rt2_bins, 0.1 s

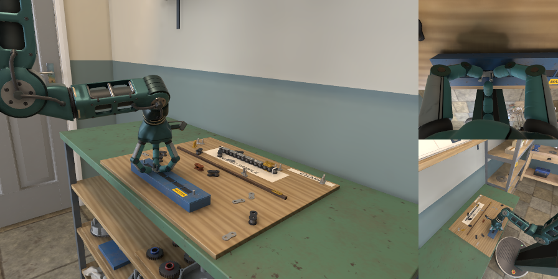R 352 22 39, 0 0 -100, -48 -87 0, 25, tips 0 -20 136, 17 10 136, -20 11 137. Base. Camera -4 -648 368, 60 74 -30, 78 -62 3

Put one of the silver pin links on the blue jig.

0 128 131 128 128 128 128 212 128 128 128 128 128 128 128 128 128 128 128 128
